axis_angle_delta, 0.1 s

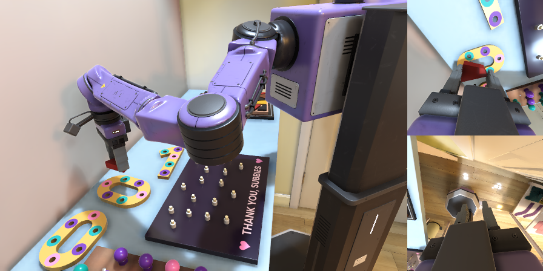R 353 -349 143, 0 0 -100, -21 -98 0, 33. L 160 596 93, 0 1 -100, -97 -26 0, 57. Base. Camera -459 569 473, 82 -29 -49, -37 -93 -6

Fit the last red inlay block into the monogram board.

right position: 0.0 0.0 0.0; rotation: 0.96 0.23 0.15 0.1
left position: 6.2 -7.0 0.1; rotation: -0.07 -0.02 -1.00 10.0; gripper: 4.7
base: 0.0 0.0 0.0
